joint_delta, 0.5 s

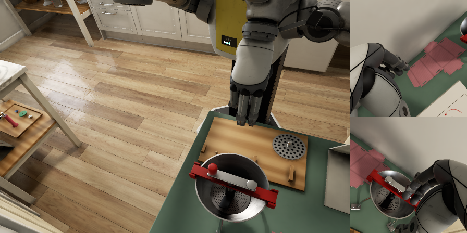R joints 117 20 -70 82 -101 88 -102, 519 198 290, 0 0 -100, 99 16 0, 43, tips 14 21 134, 26 80 136, 7 80 136, -11 43 71. L joints 7 90 39 122 94 -98 34, 449 504 338, 0 0 -100, -100 0 0, 104, tips 9 10 133, 25 -112 135, 6 -113 135, -11 -113 131. Torso joints 598. Base. Camera 860 300 676, -47 -46 -75, -57 81 -14

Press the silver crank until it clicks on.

done
